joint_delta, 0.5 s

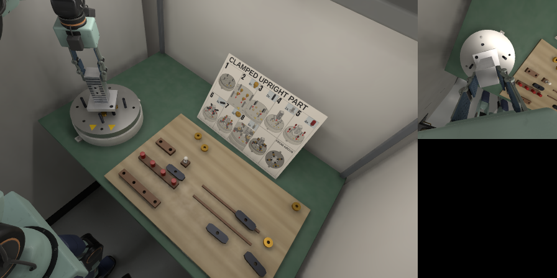R joints -27 33 16 83 -10 65 -1, 468 340 242, 0 0 -100, 71 -71 0, 47. Torso joints 441. Base. Camera 203 -291 821, 48 27 -83, 64 -76 12

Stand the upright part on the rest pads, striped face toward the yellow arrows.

R500503499508499489501490
